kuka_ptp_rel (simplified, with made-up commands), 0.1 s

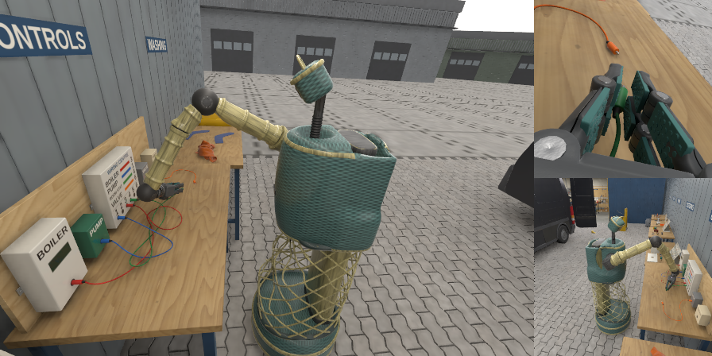R joints 123 -9 16 90 128 94 160, 702 -186 74, -33 -86 -39, -93 36 -1, 14. Torso joints 602. Base. Camera 321 960 753, -7 -88 -47, -100 5 6

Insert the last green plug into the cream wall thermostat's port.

PTP_REL {A1 2.20, A2 0.81, A3 0.04, A4 3.37, A5 -3.06, A6 -2.91, A7 -0.79}
GRIP(0.0)
